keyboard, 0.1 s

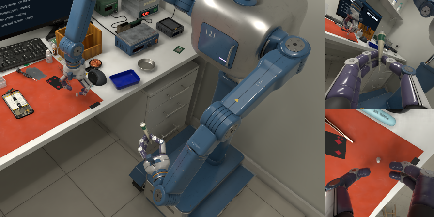R -261 1007 1043, 0 100 0, 97 -1 -25, 37, tips 0 -28 130, 12 27 131, -12 27 131. L 63 961 774, -28 -7 96, 86 -45 22, 2, tips 0 10 145, 12 -10 147, -12 -7 146. Camera 1804, 8 71 70, 99 -12 0

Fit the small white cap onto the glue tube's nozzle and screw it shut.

R> f5 x7 thumb 0 5 0 index 0 -6 0 middle 0 -6 0 L> x2
